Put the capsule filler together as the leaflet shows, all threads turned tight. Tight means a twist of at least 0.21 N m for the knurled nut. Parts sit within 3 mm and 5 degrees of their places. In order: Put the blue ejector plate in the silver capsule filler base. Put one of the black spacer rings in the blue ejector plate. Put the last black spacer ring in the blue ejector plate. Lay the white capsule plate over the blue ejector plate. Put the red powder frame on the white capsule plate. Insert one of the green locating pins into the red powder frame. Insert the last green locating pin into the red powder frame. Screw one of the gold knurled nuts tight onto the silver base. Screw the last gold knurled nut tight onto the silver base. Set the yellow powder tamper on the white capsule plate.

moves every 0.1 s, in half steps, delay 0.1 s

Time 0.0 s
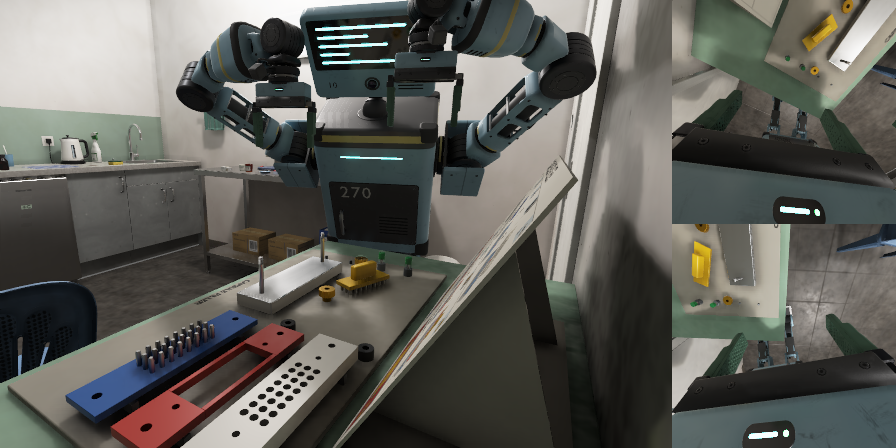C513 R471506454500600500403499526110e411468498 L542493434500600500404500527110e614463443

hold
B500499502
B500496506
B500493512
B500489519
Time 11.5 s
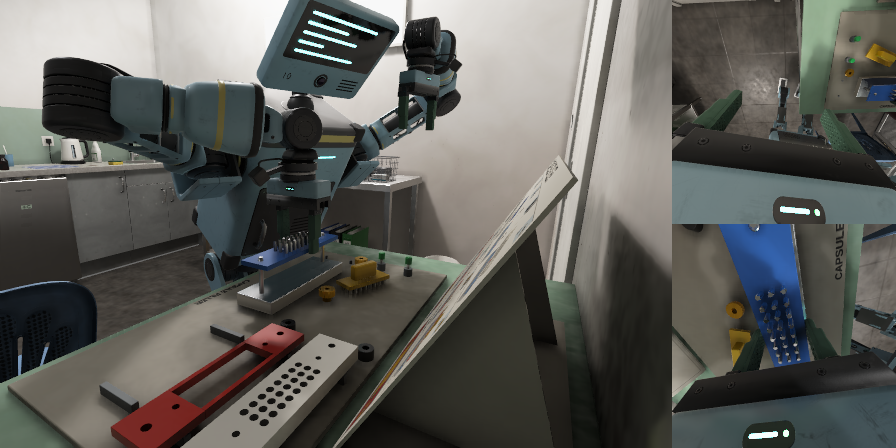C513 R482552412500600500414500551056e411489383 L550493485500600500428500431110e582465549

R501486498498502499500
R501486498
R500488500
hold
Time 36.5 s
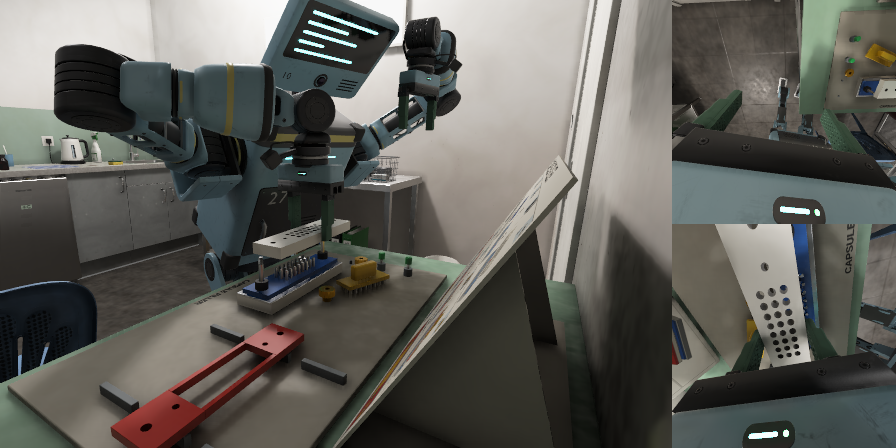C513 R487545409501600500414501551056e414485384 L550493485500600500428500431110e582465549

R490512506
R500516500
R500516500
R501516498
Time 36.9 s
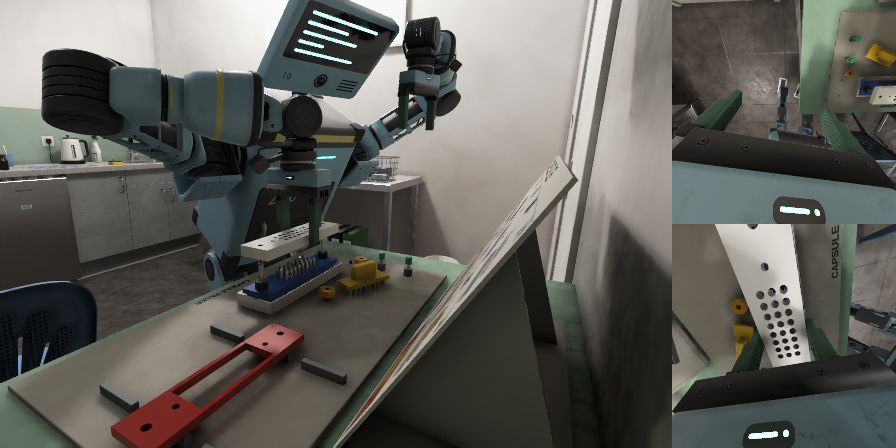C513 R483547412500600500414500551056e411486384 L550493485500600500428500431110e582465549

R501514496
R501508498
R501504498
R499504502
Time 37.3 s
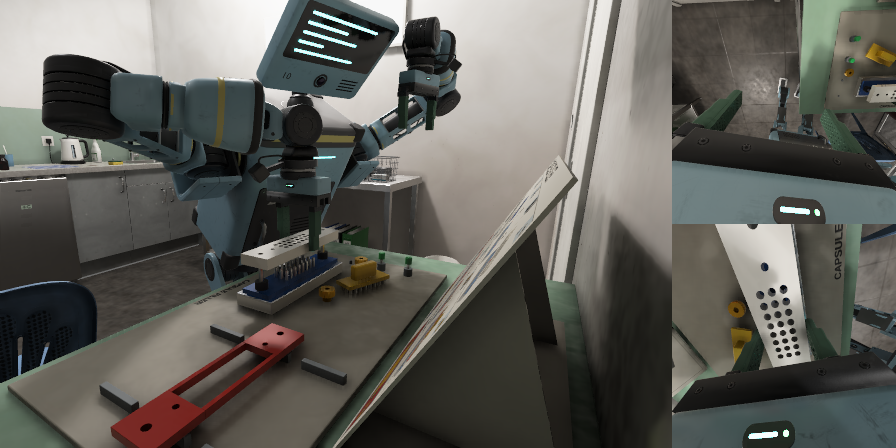C513 R482550412500600500414500551056e411488383 L550493485500600500428500431110e582465549

R498504506
hold
R501504502
R500502500
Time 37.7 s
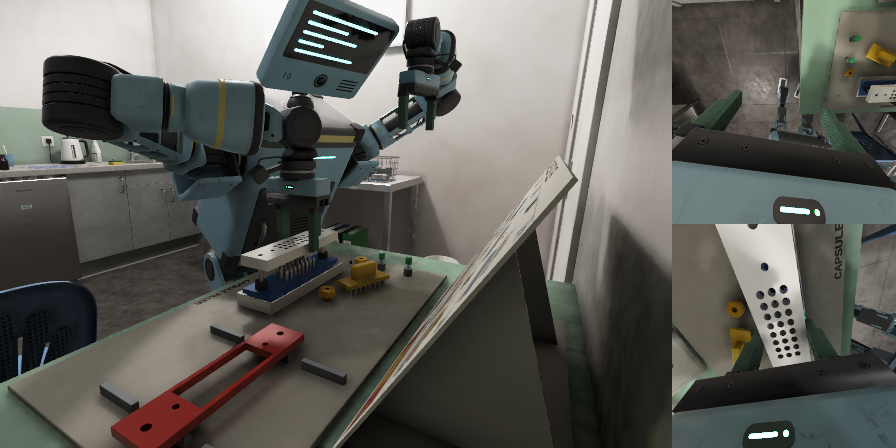C513 R482551412500600499414501551056e411488383 L550493485500600500428500431110e582465549

R501502498
hold
R501500498
hold
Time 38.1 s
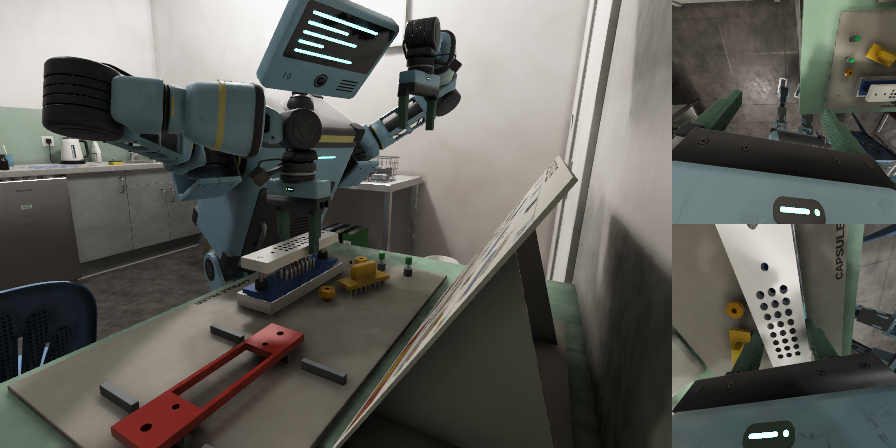C513 R482552412500600500414500551056e411489383 L550493485500600500428500431110e582465549

R500498500
R500500500
R500514500
R500528500
R500528500
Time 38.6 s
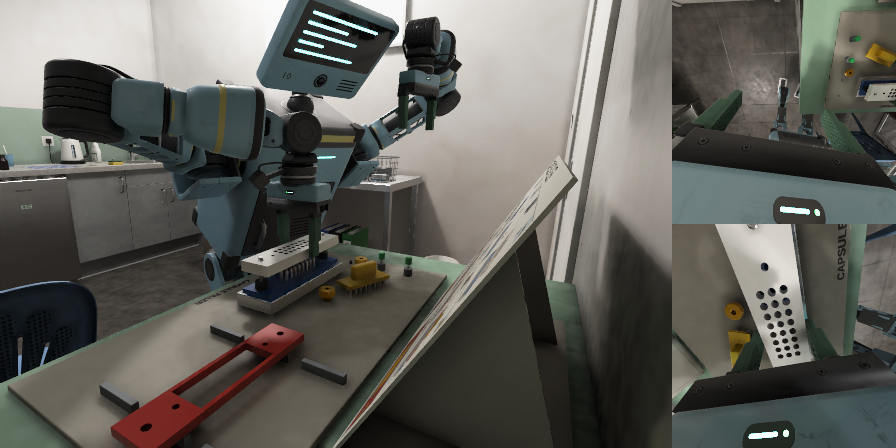C513 R482554412500600500414500551056e411489383 L550493485500600500428500431110e582465549

R500518500
R500508500
hold
hold
R500502500500500500512
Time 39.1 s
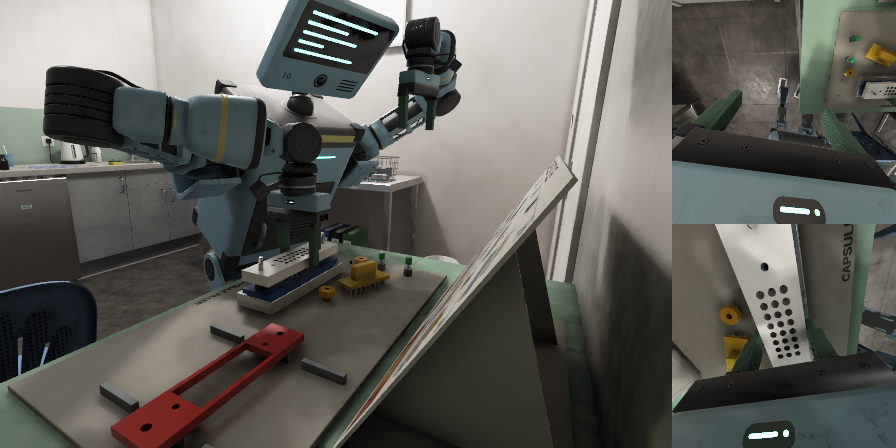C513 R482558412500600500414500551056e412491382 L550493485500600500428500431110e582465549

hold
hold
hold
R500496500
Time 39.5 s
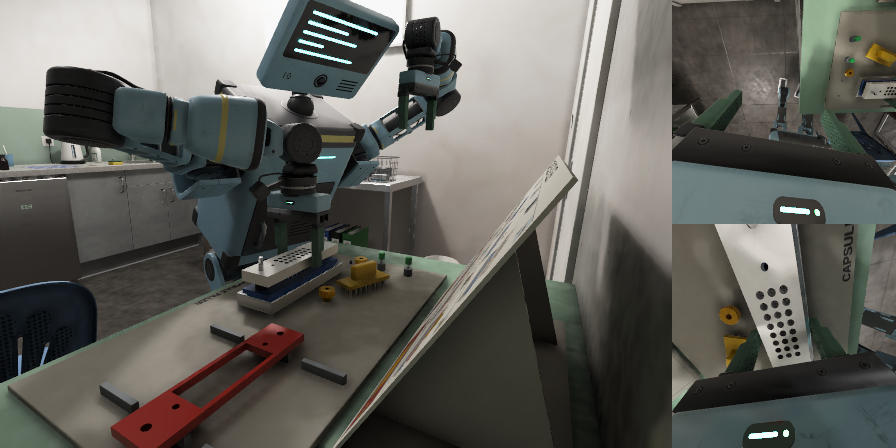C513 R482558412500600500414500551068e412491382 L550493485500600500428500431110e582465549

R499468496e494478507
R498438485500500500504
R493428459
R487436430
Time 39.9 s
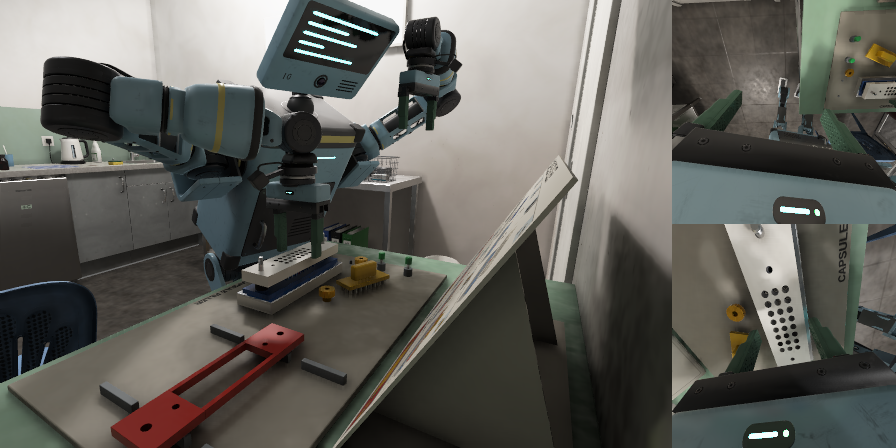C513 R482551410500600500414500551068e410488384 L550493485500600500428500431110e582465549

R483456406
R484474396
R483490391e474510503
R483500391e483510501
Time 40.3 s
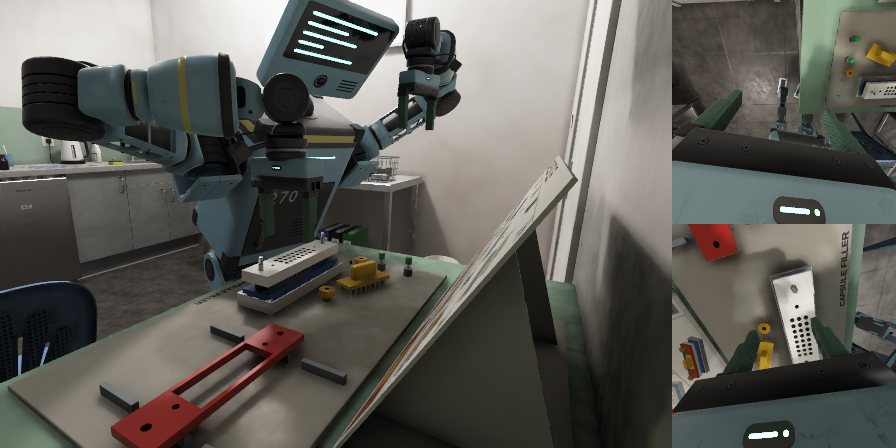C513 R479541392500600500414500551072e402489385 L550493485500600500428500431110e582465549

R482516393e490512499
R484532396
R485542398
R485548400
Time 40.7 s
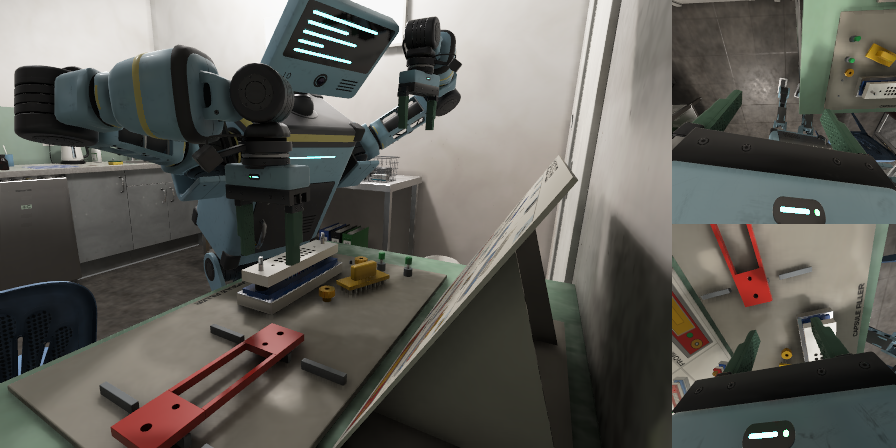C513 R475544369500600500414500551072e400492385 L550493485500600500428500431110e582465549

R485550400
R487550405
R489542420
R492532440
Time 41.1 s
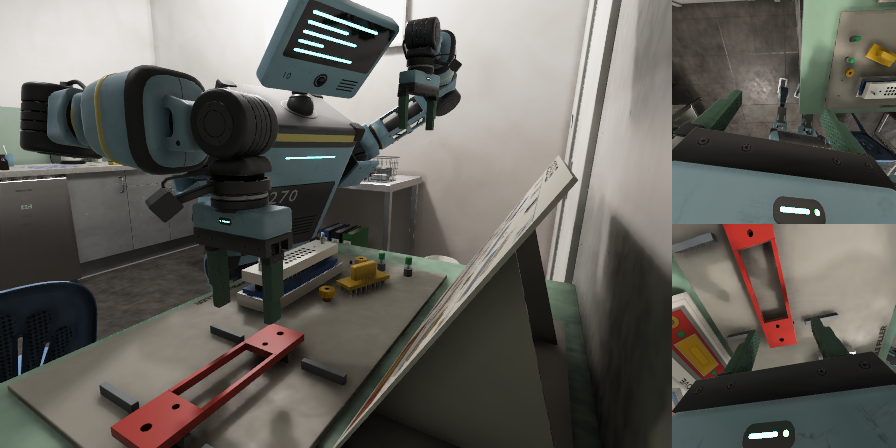C513 R472554348500600500414500551072e403496383 L550493485500600500428500431110e582465549

R497518468
R501506490
hold
hold
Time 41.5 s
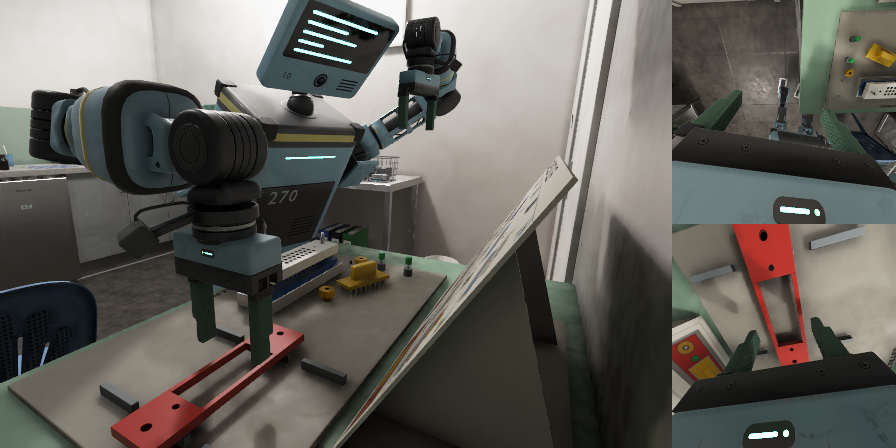C513 R471558340500600500414500550072e406498382 L550493485500600500428500431110e582465549

hold
hold
R499516502
R499532502
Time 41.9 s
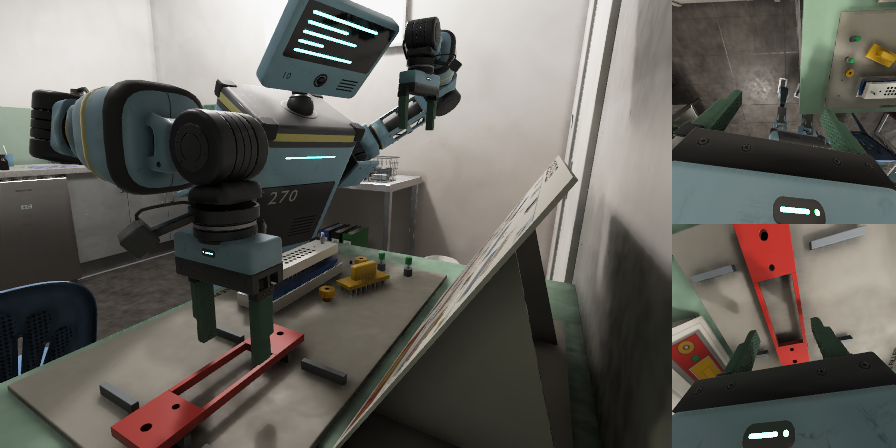C513 R471559340500600500414500550072e406498382 L550493485500600500428500431110e582465549

R499538502e504506499
R499532502
R501518502
hold
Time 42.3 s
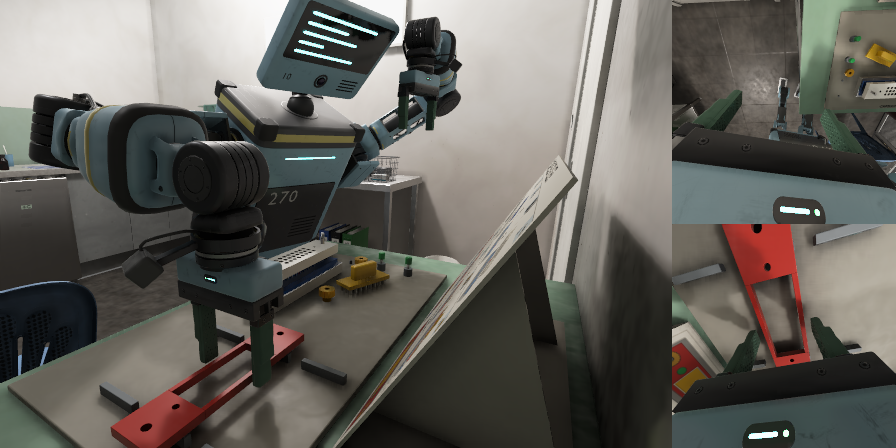C513 R471565340500600500414500550072e406500382 L550493485500600500428500431110e582465549

hold
hold
R500500500500500500460
R500500500500500500460
R500500500500500500460
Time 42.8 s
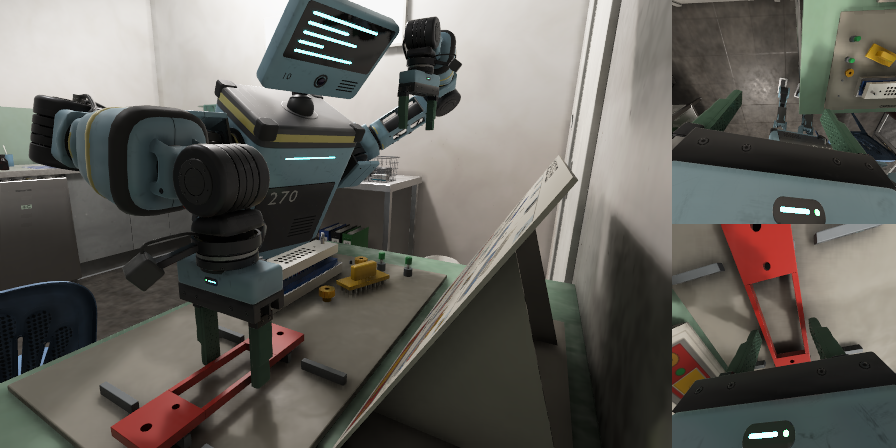C513 R471566340500600500414500551060e406500382 L550493485500600500428500431110e582465549

R500500500500500500460
R500500500500500500490
R500500500500500500490
R504486509500500500490
R509462527
R519448551
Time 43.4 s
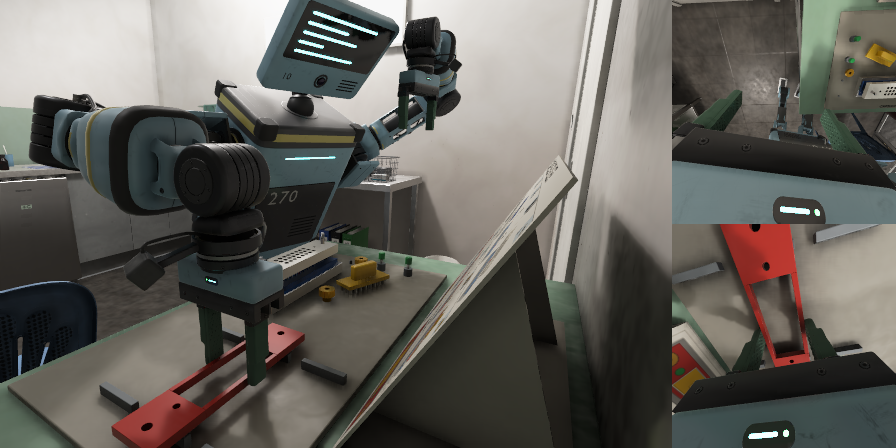C513 R471565341500600500414500551055e406500382 L550493485500600500428500431110e582465549

R528456577
R536466593
R539472598e508478502
R538474600
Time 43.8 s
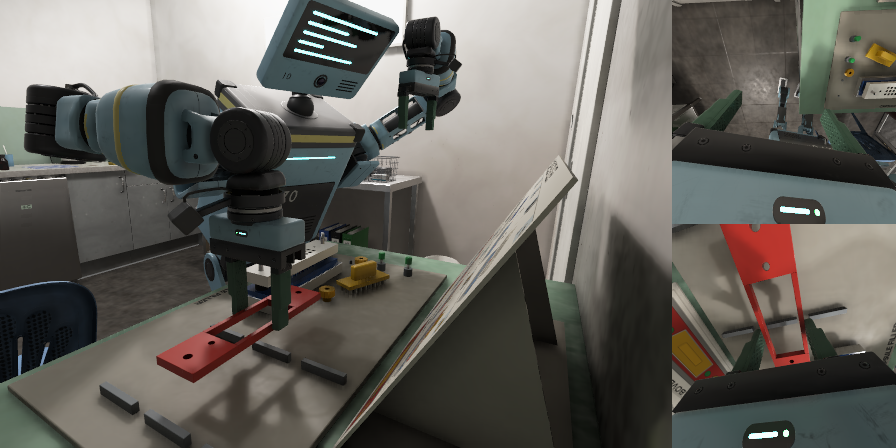C513 R477556356500600499414500551055e404496383 L550493485500600500428500431110e582465549

R538476600
R540476601
R538476600
R538476600e541474501
